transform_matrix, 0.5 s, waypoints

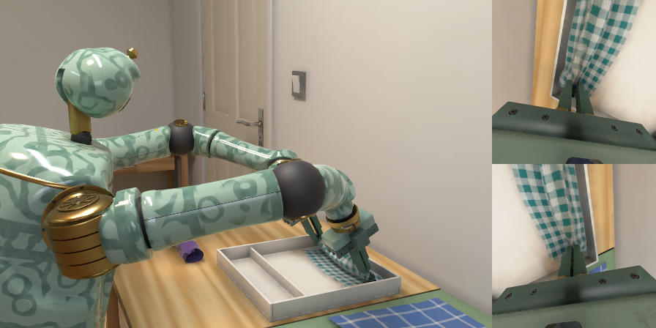R 718 -91 54, 45 6 -89, 89 0 45, 2. L 720 114 55, 45 -7 -89, -90 -1 -45, 9. Base. Camera 61 -985 521, 38 90 -21, 92 -39 -1
right matrix: -0.032 0.893 0.450 0.718 0.998 0.004 0.062 -0.091 0.054 0.451 -0.891 0.054; gripper: 0.002
left matrix: -0.023 -0.895 0.445 0.720 -0.998 -0.006 -0.065 0.114 0.061 -0.446 -0.893 0.055; gripper: 0.009
base: 0.000 0.000 0.000

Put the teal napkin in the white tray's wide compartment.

right matrix: -0.032 0.888 0.459 0.711 0.998 0.005 0.060 -0.091 0.051 0.460 -0.886 0.050; gripper: 0.003
left matrix: -0.029 -0.889 0.457 0.715 -0.998 -0.003 -0.068 0.114 0.062 -0.457 -0.887 0.051; gripper: 0.008
